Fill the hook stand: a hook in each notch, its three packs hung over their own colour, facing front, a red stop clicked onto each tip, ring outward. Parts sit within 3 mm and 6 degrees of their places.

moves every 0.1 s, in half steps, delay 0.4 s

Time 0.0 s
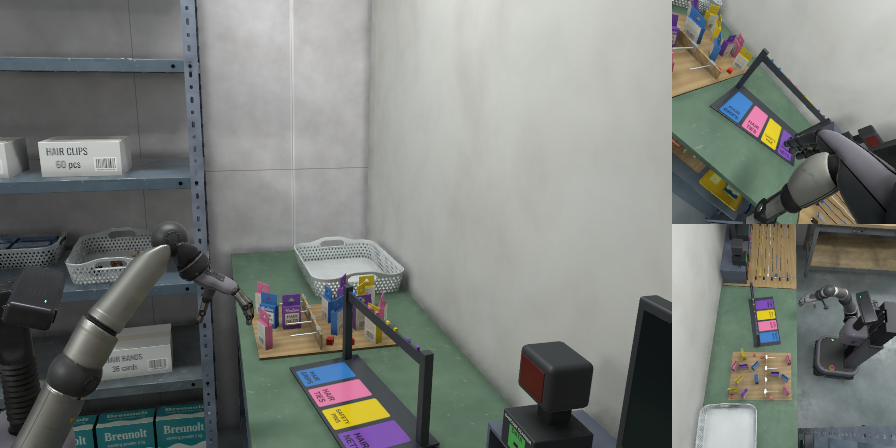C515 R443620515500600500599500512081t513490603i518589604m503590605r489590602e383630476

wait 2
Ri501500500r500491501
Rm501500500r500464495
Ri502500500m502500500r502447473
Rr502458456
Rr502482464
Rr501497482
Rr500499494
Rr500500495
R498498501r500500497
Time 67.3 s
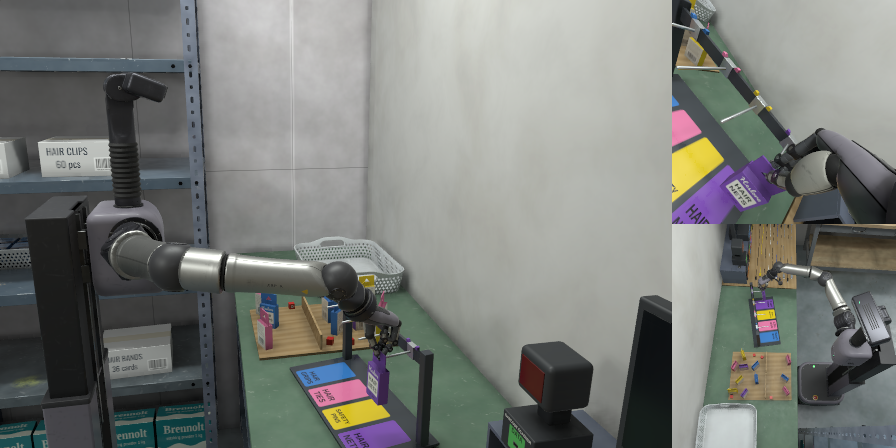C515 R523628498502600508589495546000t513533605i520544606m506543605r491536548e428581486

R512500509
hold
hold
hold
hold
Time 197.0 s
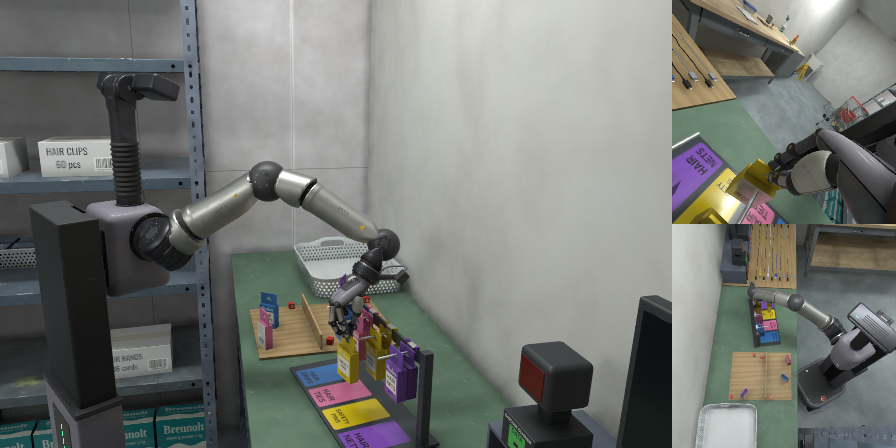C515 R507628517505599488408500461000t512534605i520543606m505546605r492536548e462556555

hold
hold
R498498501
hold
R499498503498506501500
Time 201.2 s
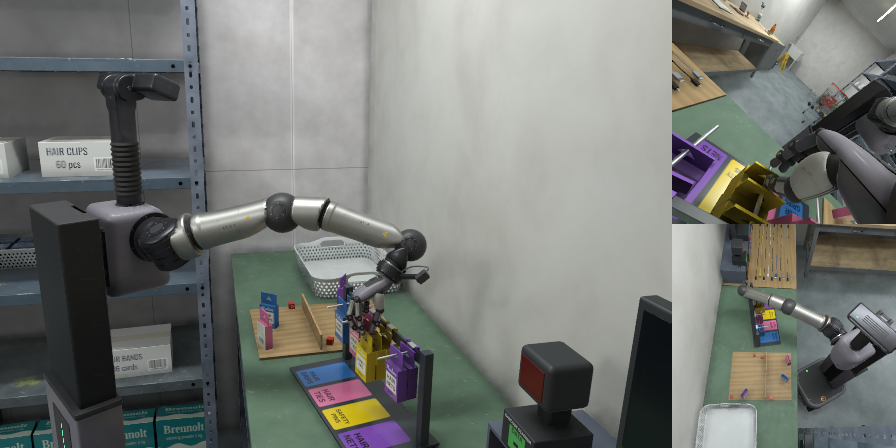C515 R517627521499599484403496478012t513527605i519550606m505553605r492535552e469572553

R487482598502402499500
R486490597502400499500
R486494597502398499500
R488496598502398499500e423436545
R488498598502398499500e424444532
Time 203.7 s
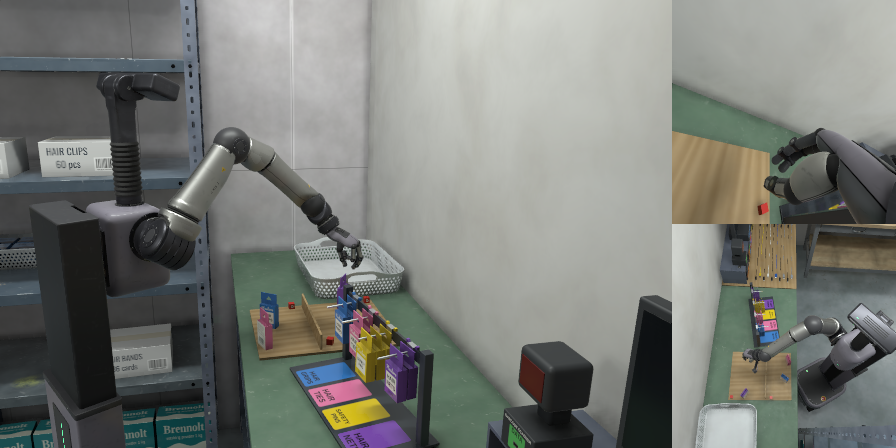C515 R509629630505599512594499465014t513526605i520553606m505553605r492534556e437545595

R488542596
R491536563
R493528534
R497520514
R499512504
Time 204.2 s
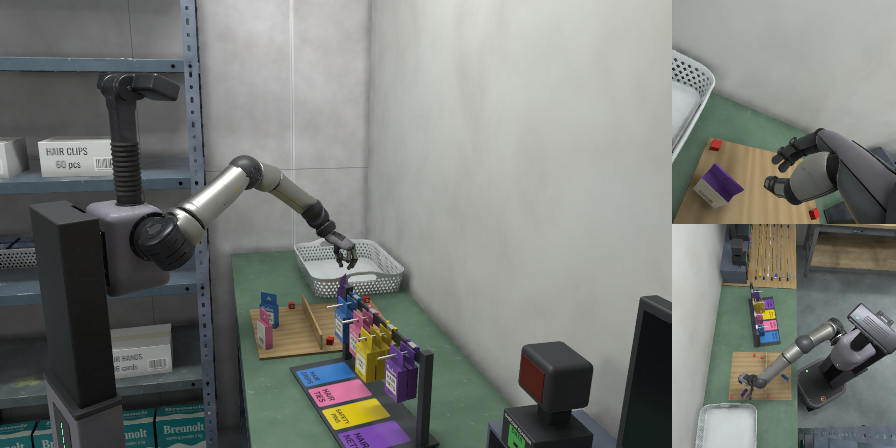C515 R507640660505599512594500465014t513526605i520553606m505553605r492534556e440565610

hold
hold
hold
R497498499
hold
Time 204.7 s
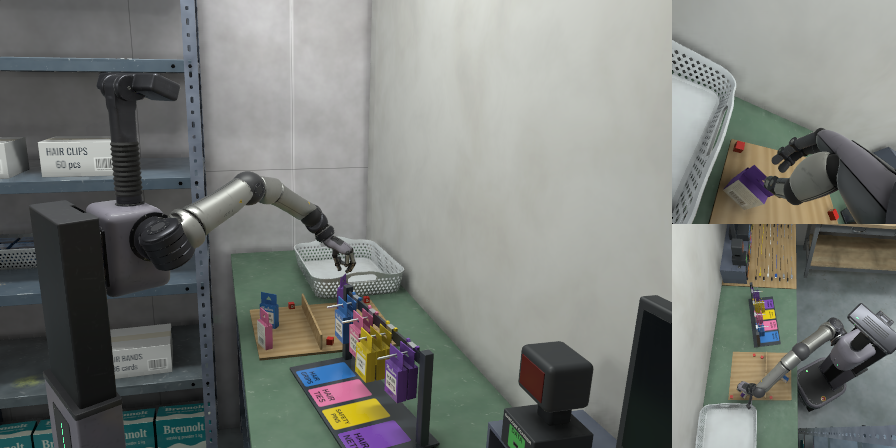C515 R506646666505599512594500465014t513526605i520553606m505553605r492534556e441571612

hold
R494502496502498499500
R493506492
R493516492503498501500
R494524496
R497526499
R497522499500500500500
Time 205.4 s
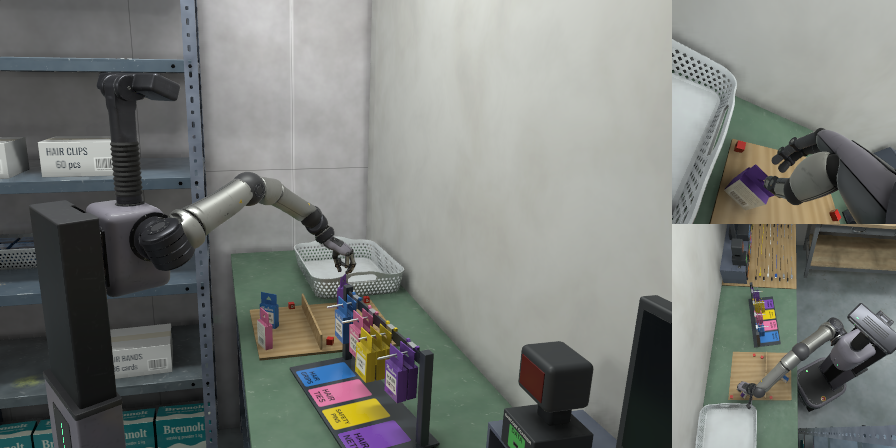C515 R506646666505599513594500466014t513526605i520553606m505553605r492534556e441571612

hold
R497504499
hold
hold
hold
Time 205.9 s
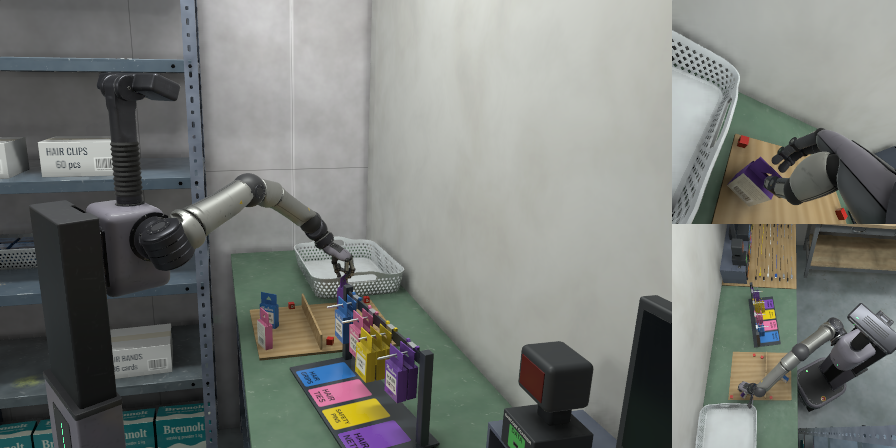C515 R506650665504599514594501466014t513526605i520553606m505553605r492534556e441572613

Rt500506500i500494500m500495500
hold
Rt500506500i500493500m500494500
Rt500505500i500493500m500494500
Rt500505500m500494500
Rt500503499i499497499m500499499
Rt501507497i499496498m500498498r500500498
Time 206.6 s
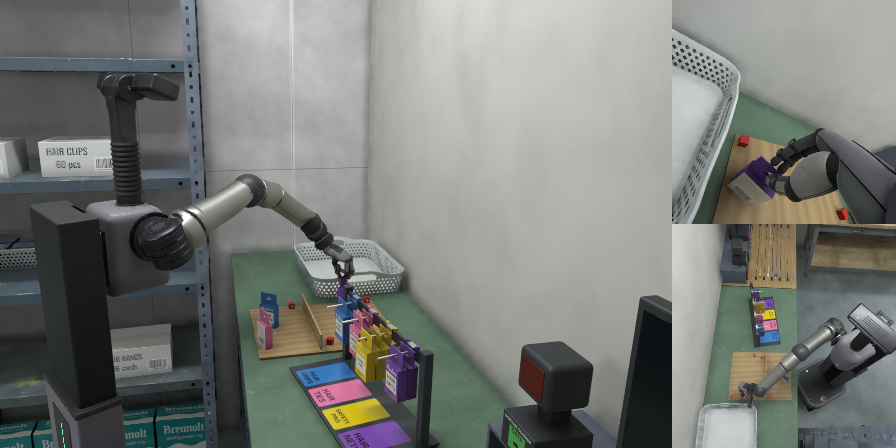C515 R506651665504599514594500466007t513530605i520549606m505549606r492534556e441572613

Rt501508497
R497488499t501509497i499496498m499496498r500500497
R497466499
R497434491500496500500r500500498
R494396477500488500500r500500498
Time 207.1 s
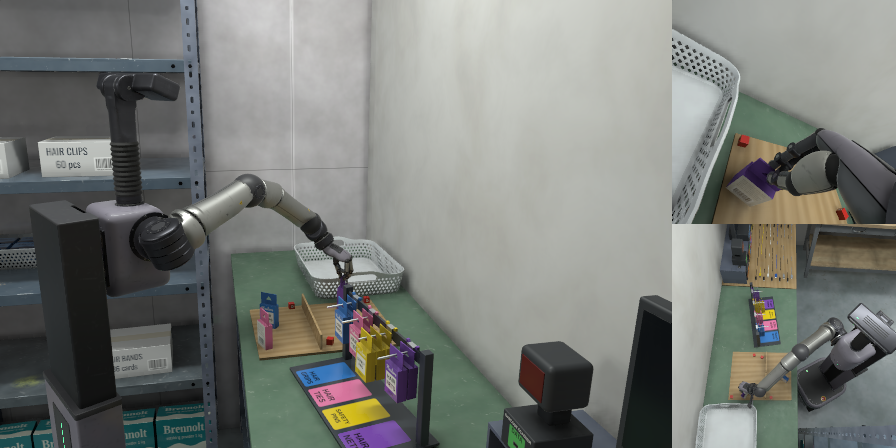C515 R506651665504599514594500466000t513533605i520544606m506545605r492534555e441572613

R491380457500468500500e490384436
R486386437500442500500i499495499r500500498e495368404
R482408421500420500500e507376378
R478434414500406500500e521396357
R476454411500400500500r500501499e542428338
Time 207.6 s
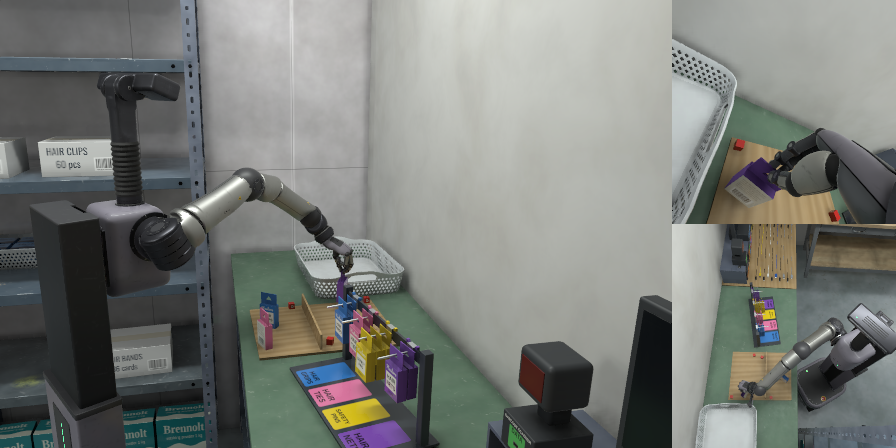C515 R506643664504599514595500468000t512534604i520544605m505545605r492534552e440566611

R473472408500396500500e564462313
R473482408502396499500e585508289
R474490405502396499500r500501499e598560271
R474496405502396499500e596610272
R478502404502398499500e579642293
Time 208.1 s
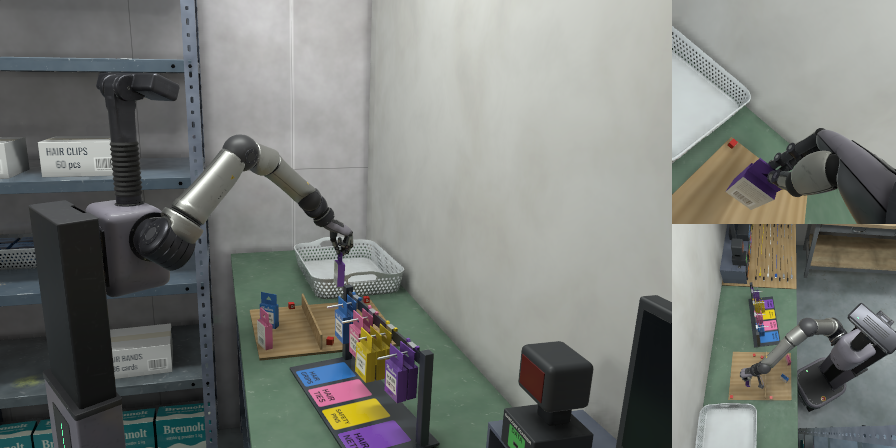C515 R502625648496599513597500526000t512534604i520544606m505545605r492534549e444541580

R478506404500398500500e554652332
R477510402500398500500e531638374
R477512402500396500500e515614412
R477516402501396502500
R477520402499396503500
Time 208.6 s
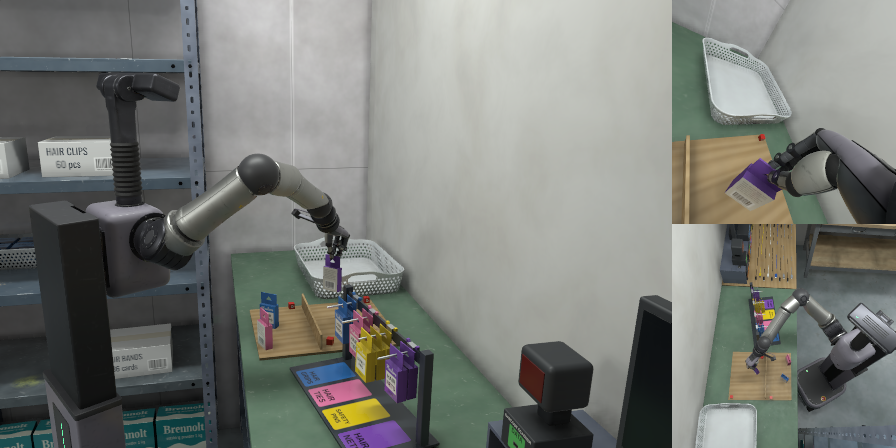C515 R497624629489599509556499583000t512534604i520544606m505545605r492536548e461559538

R478524404499396503500
R477526406499396503500
R475530407499396503500
R475532407499396503500
R475534407499396503500
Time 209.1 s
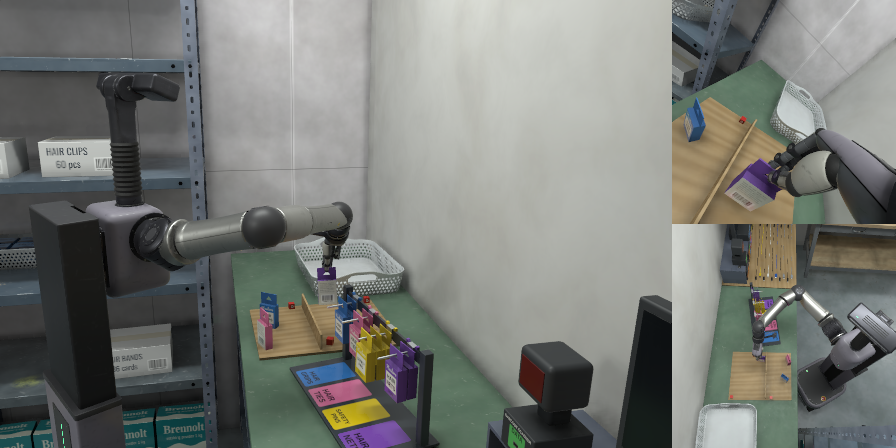C515 R493627609487599499489499599000t512534604i520544606m505545605r492536548e463577526

R476536409497396503500
R476538409496396501500
R475540407496396501500
R474542403496396501500
R473542401496406501500
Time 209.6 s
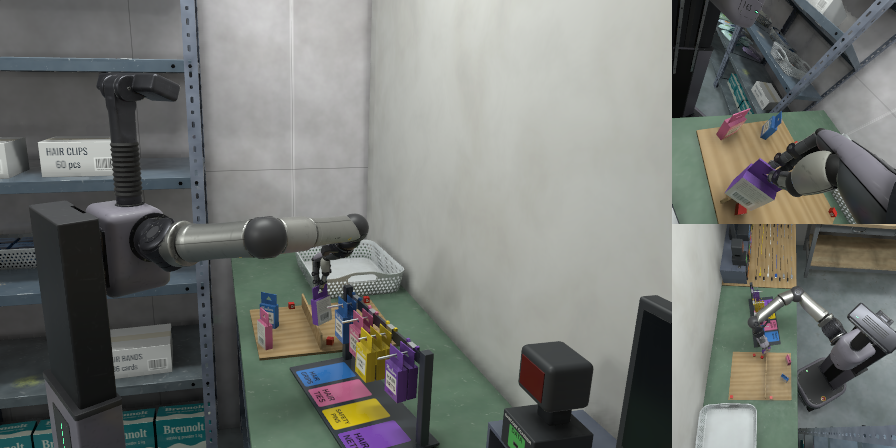C515 R489632592491599492432500573000t512534604i520544606m505545605r492536548e463579526

R473542401496424501500
R477536413496448501500
R482528432496470501500
R488518455
R492510473498494501500
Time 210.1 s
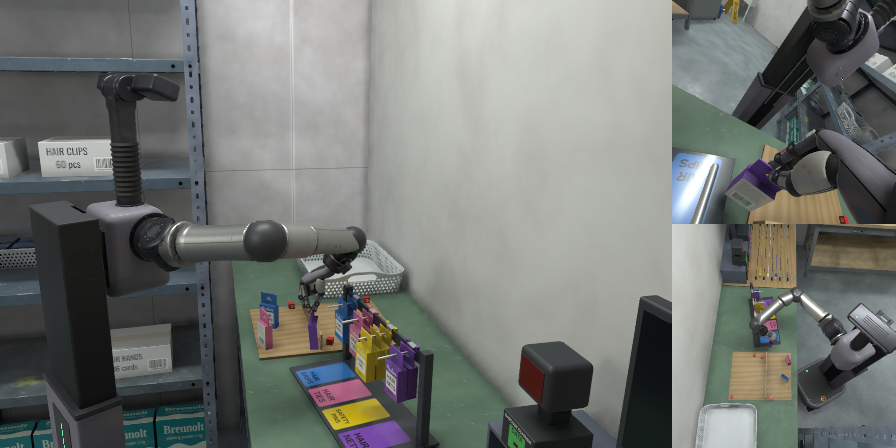C515 R485641574499599488401501511000t512534604i520544606m505545605r492536548e463581525

R495504485
hold
R497500497498500501500
hold
hold
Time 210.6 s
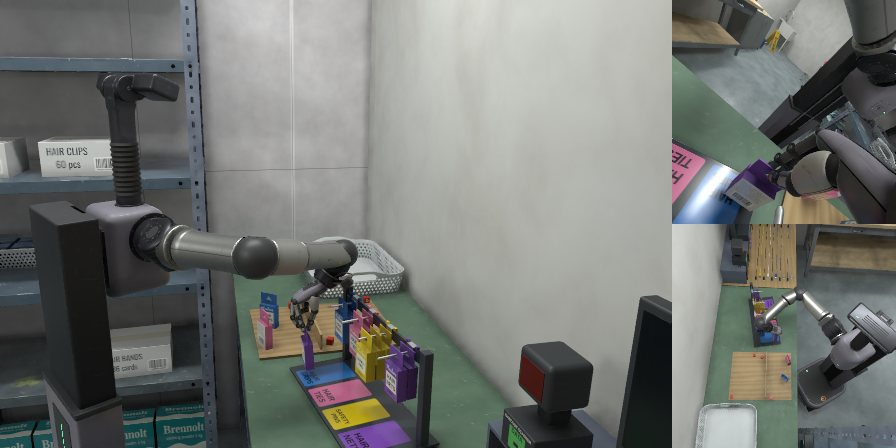C515 R482646560502599487401500487000t512534604i520544606m505545605r492536548e459588517

hold
hold
hold
Ri498494498
R501500502
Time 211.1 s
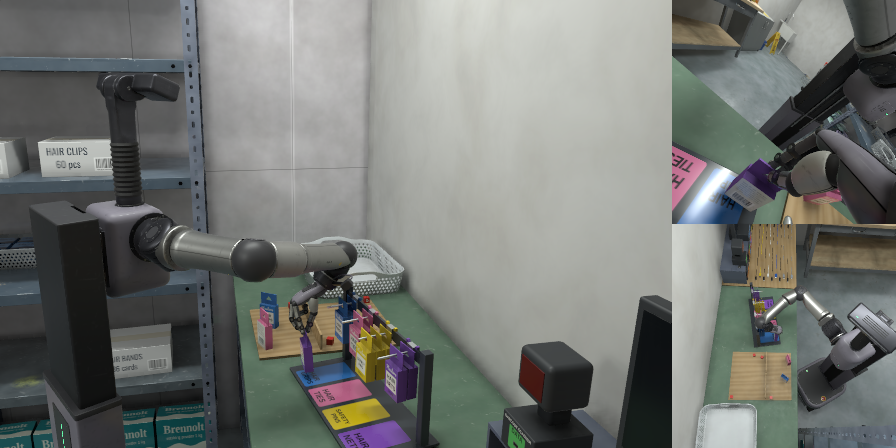C515 R482647560501599487401500487000t512534604i520544606m505545605r492536548e459588516

hold
hold
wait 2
B499498501
B495493503
R498498501 B489486507
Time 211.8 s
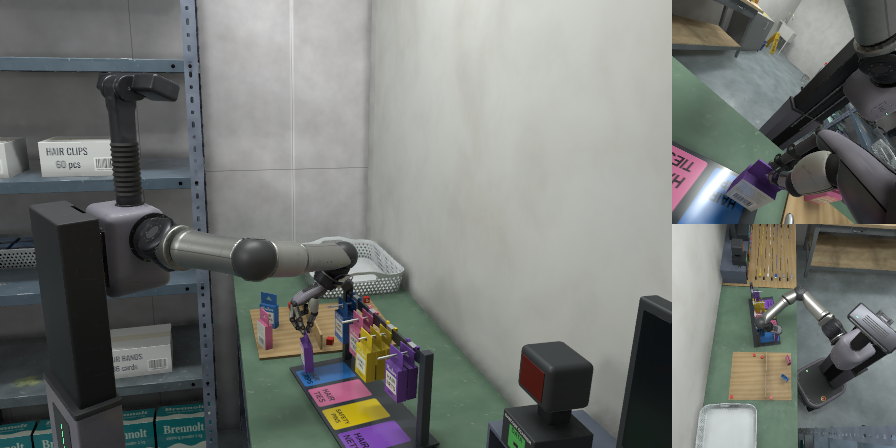C515 R482647560501599487401500487000t512534605i520543606m505545605r492536548e459588517

B482478511
B476470514
B472463517
B468457520
B464452522
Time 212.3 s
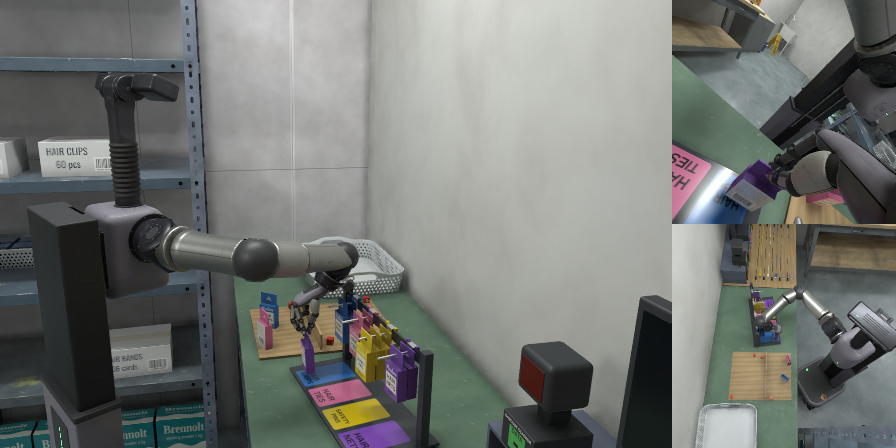C515 R483647556502599486401500485000t512534605i520543606m505545605r492536548e461588512

B461449524
B460446525
B459444526
B458444526
B458445526
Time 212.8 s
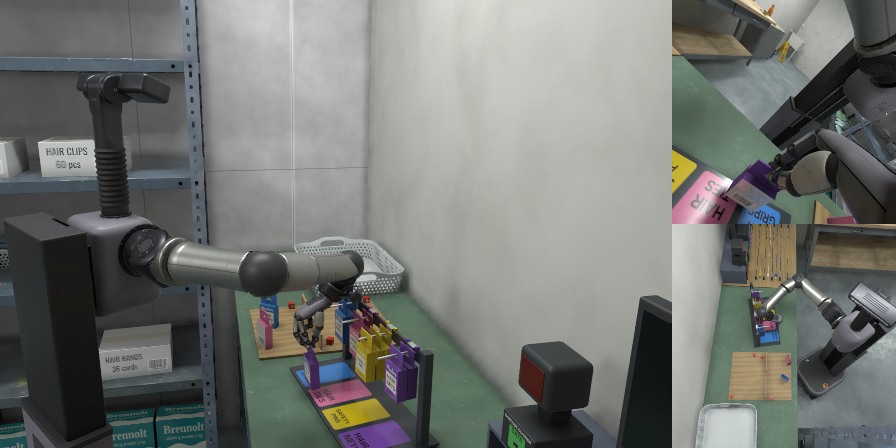C515 R486647538502599487402500479000t512534605i520543606m505545605r492536548e466588495

B460447525
B462449524
B465454522
B469459519
B474465516
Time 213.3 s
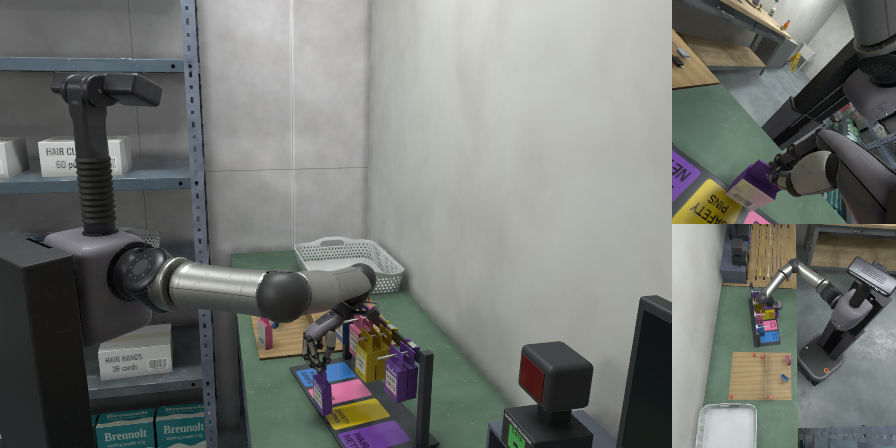C515 R494647513504599487405500469000t512534605i520543606m505545605r492536548e478588469

B479472513
B484479510
B490487506
B495495503
hold
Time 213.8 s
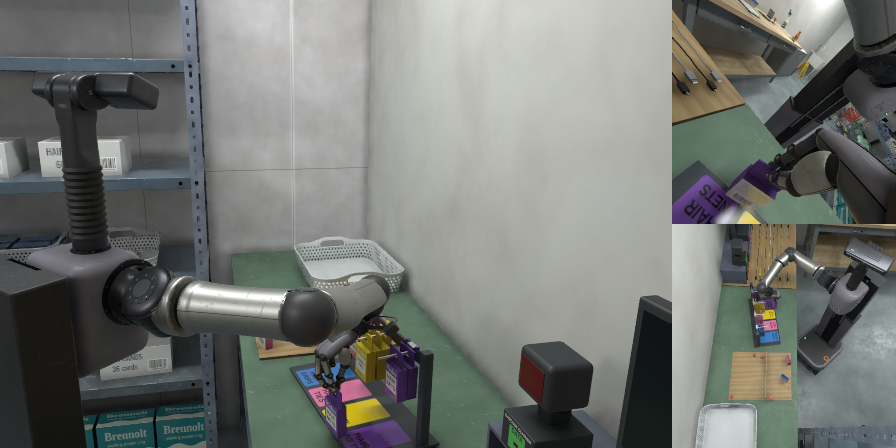C515 R501647495505599488407500463000t512534605i520543606m505545605r492536548e489588449

hold
hold
hold
hold
hold
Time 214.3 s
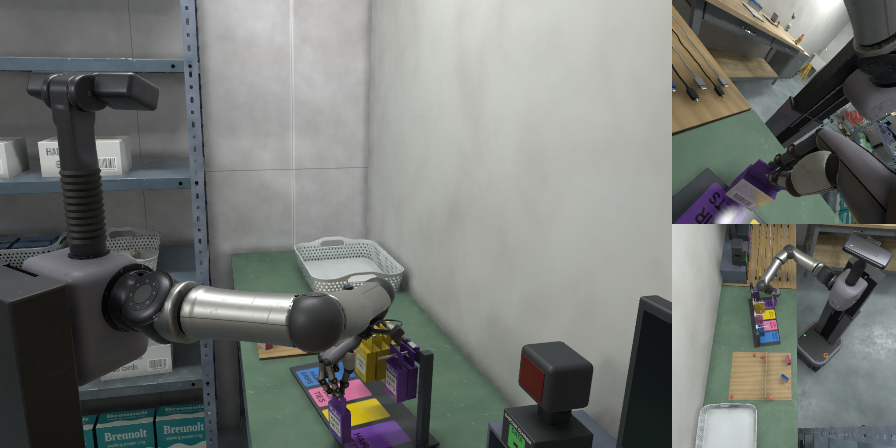C515 R502647492505599487408500461000t512534605i520543606m505545605r492536548e492588444

hold
R503482503
R512462504
R534436511
R551420518
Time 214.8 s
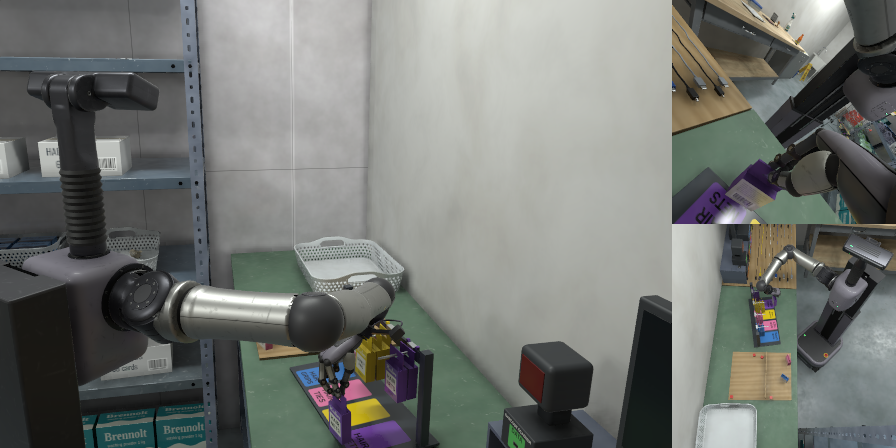C515 R502647491505599488408500461000t512534605i520543606m505545605r492536548e492588444

R561418523
R561426523e505440556
R552446520e502444552
R541464515499500498500e500452547
R527480511e498466535
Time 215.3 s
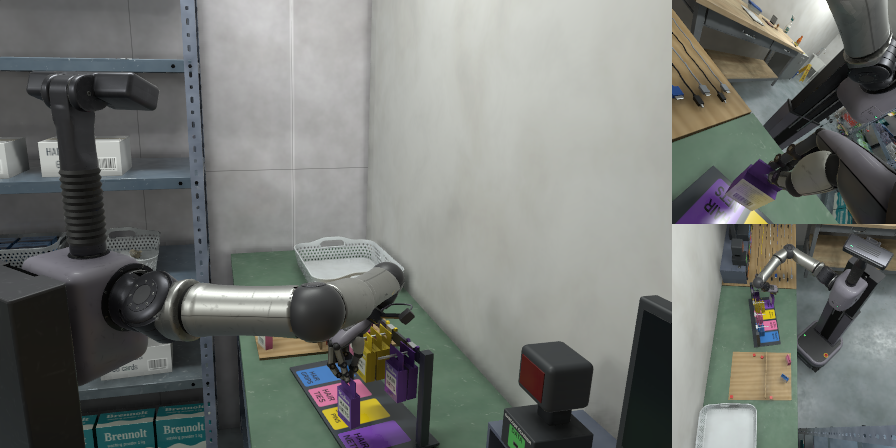C515 R508637493505599488408500461000t512534605i520543606m505545605r492536548e492585446

R518490508e499478526
Re498482518
R503498503
R500498500
hold
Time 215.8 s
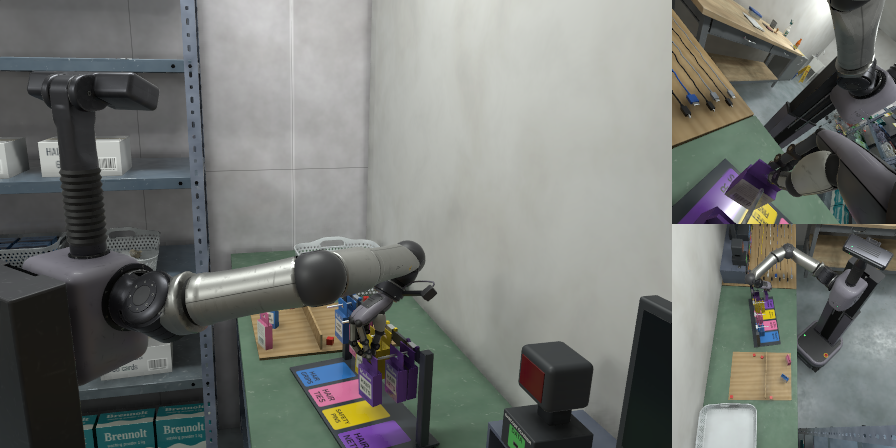C515 R518628496505599487408500461000t512534605i520543606m505545605r492536548e493574456

hold
hold
R501500502494510502500e500492517
R503500503491518503500
R504500505489524504500e502488535
R506500506489522506500
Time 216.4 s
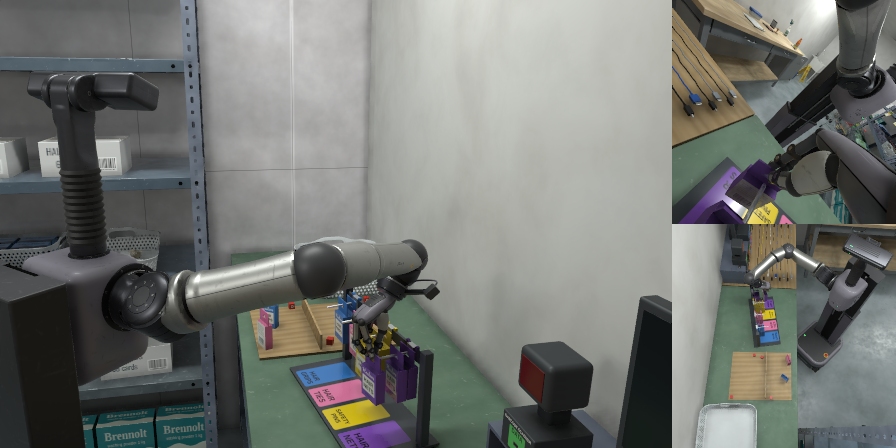C515 R519628497505599487408500461000t512534605i520543606m505545605r492536548e492573458

R511498507493516505500
R516498509
R524498513
R526498514
R526500512499500498500
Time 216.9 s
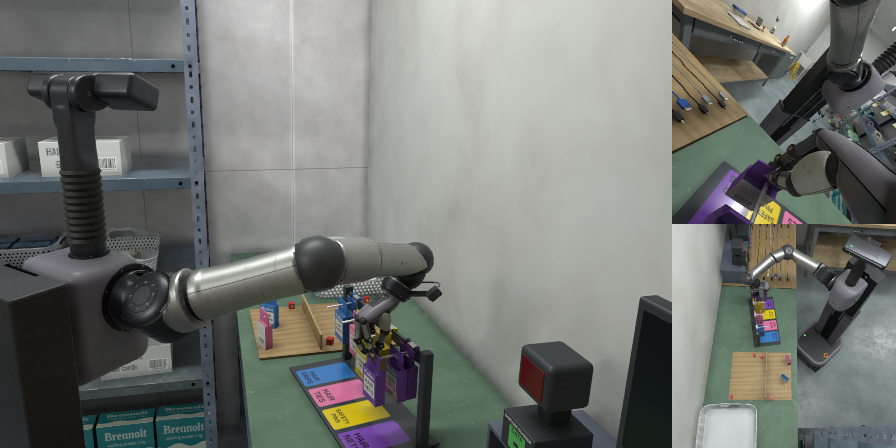C515 R520629497500598481404495472000t512534605i520543606m505545605r492536548e493571463

R518502508t503509497m500497499
R510502505
R503500503
hold
hold
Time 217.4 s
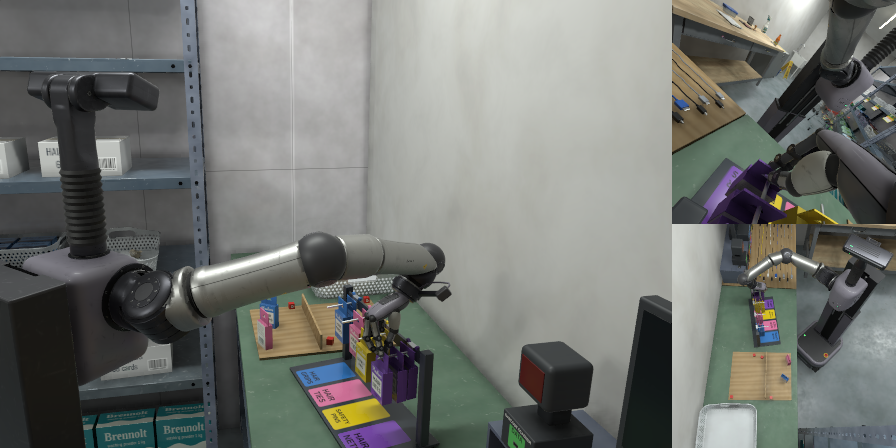C515 R524629499499598480403494475000t512534605i520543606m505545605r492536548e493572469

hold
Rt501499500i500502501m500502500
hold
Rt502499500
Rt502499500i500502501m499502500
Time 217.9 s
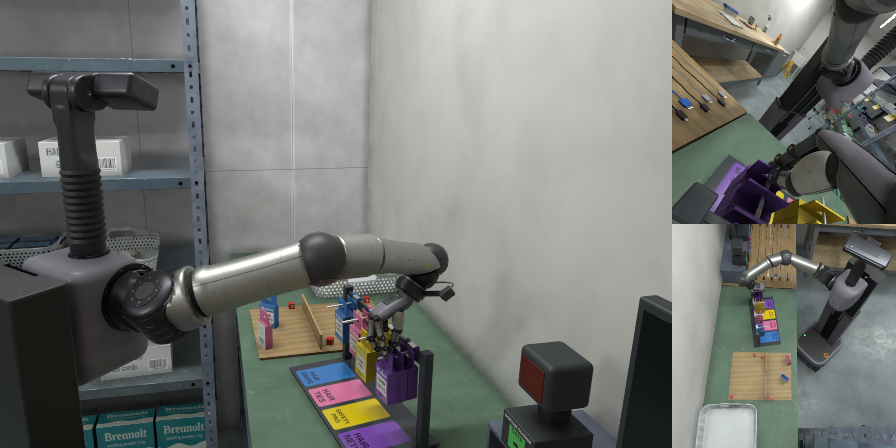C515 R526629500500598480403494475000t513534604i520543606m505546606r492536548e493572471

Rm500502500
hold
Rm500502500
Rt500499500
Rm500502500
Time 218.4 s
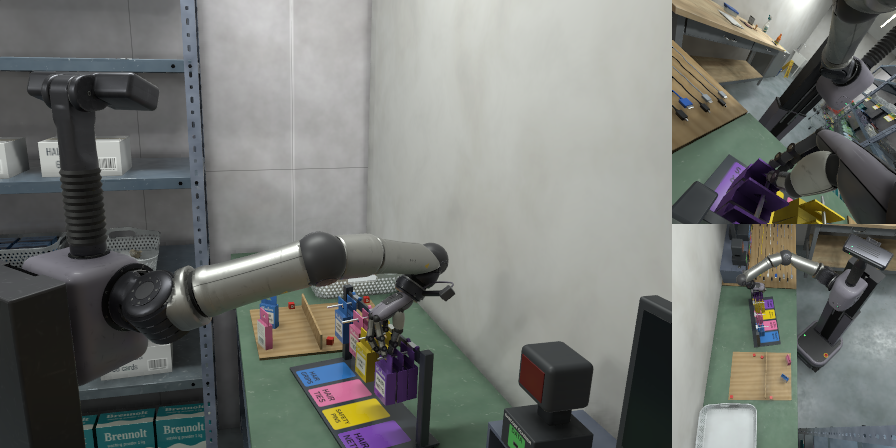C515 R526629500500598480403495475003t514533604i520547607m505548606r492536548e493572472

hold
Rt500498500m500502500
hold
Rm500502500
Rt499497500i500502500
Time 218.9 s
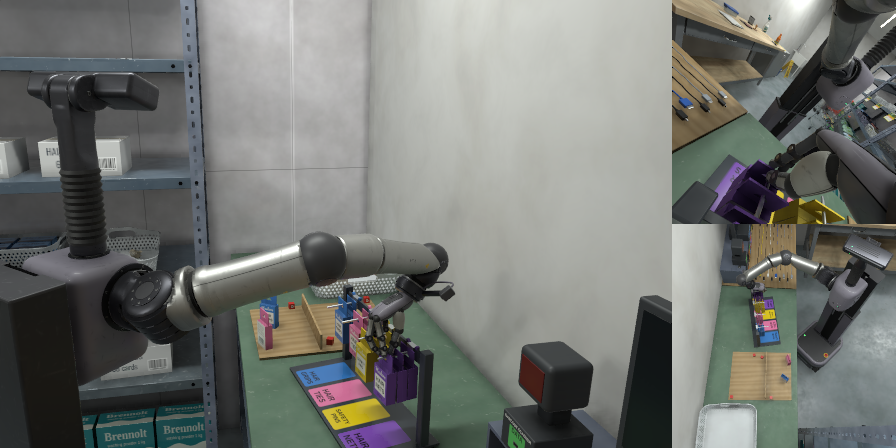C515 R526629500500598480403495475004t514532604i520546607m505551606r492536548e493572472

Rt499496500
R496488501t498495501i500506499m501499500r500499505
R494470506t498495501i500506499e493480511
R483454530500510500500i500506499r500499505e487468524
R466444565502528499500t500499500r500499503
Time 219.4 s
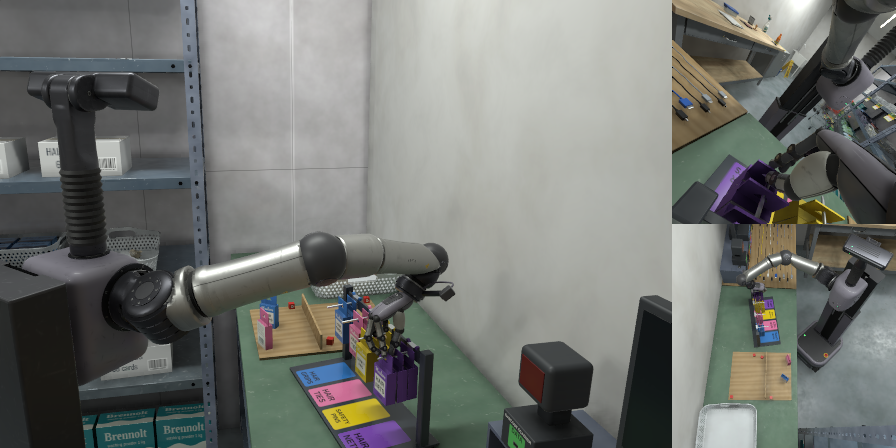C515 R526629500500598480403495475007t514530604i520545606m505554606r492536548e493572471

R448442604504552499500r500499502
R435444632506574498500
R426456648508590497500
R420472656509598497500
R418496657509602497500
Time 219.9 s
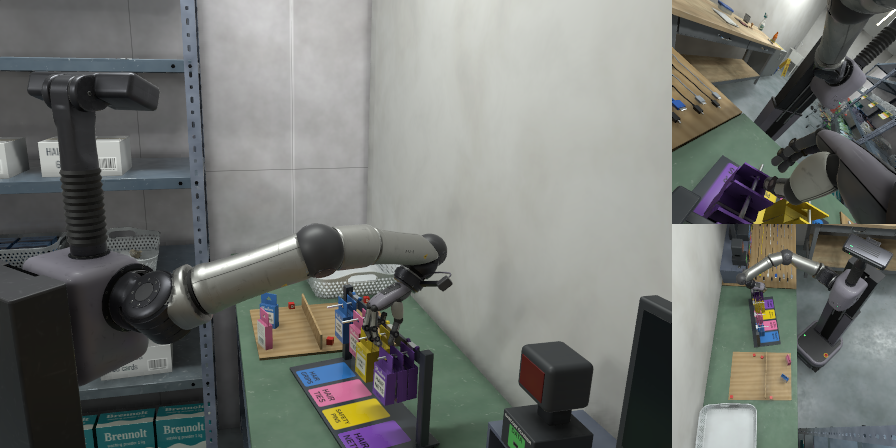C515 R524624504499598480402495480015t512525605i519552606m506553606r492534554e492568474

R420518654509602497500
R426534642509592497500
R436538623507574495500
R450534597505552496500
R463526569504530499500
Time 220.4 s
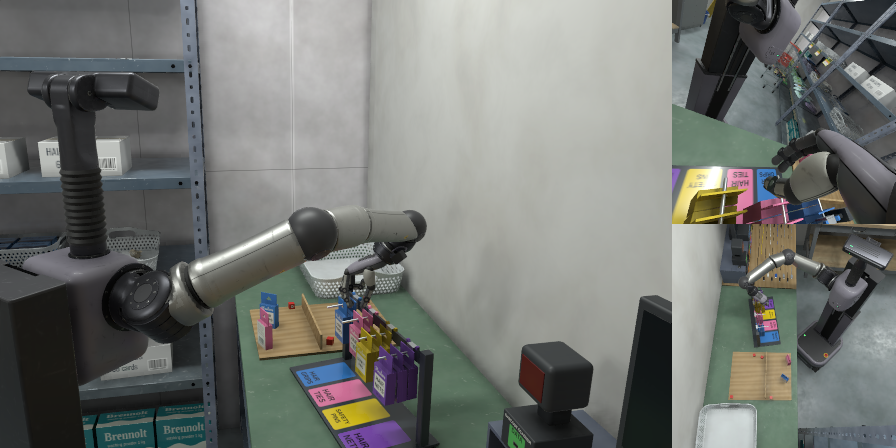C515 R510617532493599487407498536015t513526605i519552606m506553606r492533555e489563478

R476518545
R486510526502506499500
R490506514
hold
R495500504
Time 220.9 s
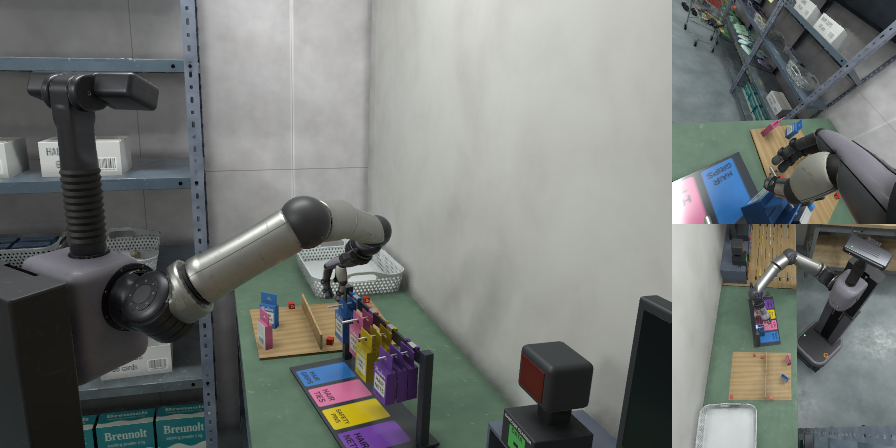C515 R498623557491599495434498575015t513526605i519552606m506553606r492533555e486559482

hold
hold
hold
B500501500
B499510500
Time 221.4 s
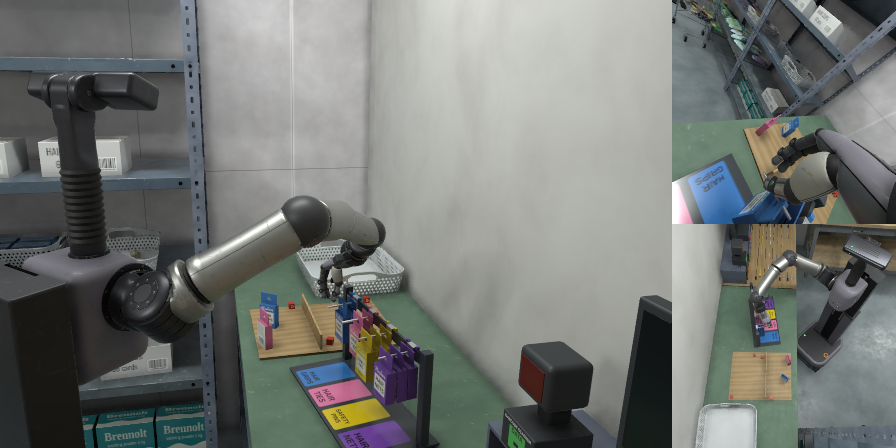C515 R497625560491599496436497576015t513526605i519552606m506553606r492533555e486559483

B497525500
B496537501
B495540501
B496532501
B498517500
hold
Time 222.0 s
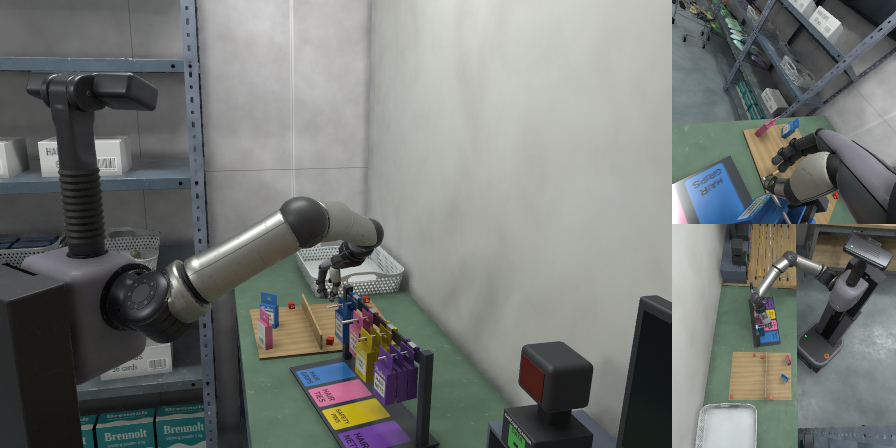C515 R494625561490599496436497576015t513526605i519552606m506553606r492533555e482559485

hold
hold
hold
hold
hold
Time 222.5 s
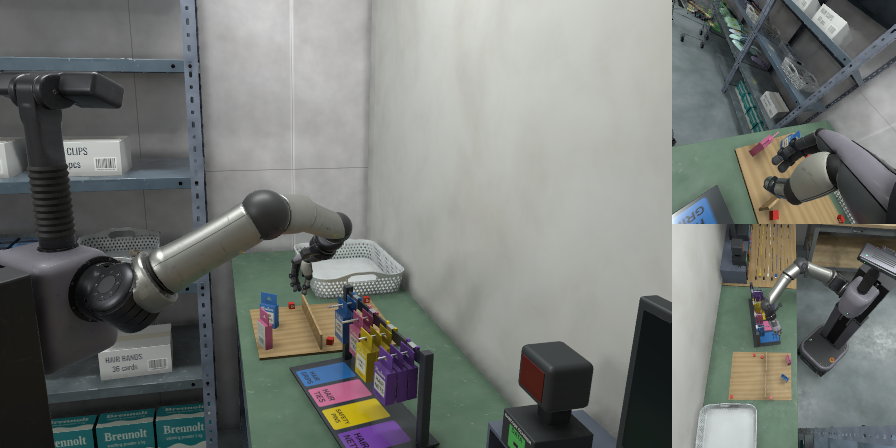C515 R480624568491600496435498576015t513526605i519552606m506553606r492533555e470559491

hold
hold
hold
hold
Re504506494
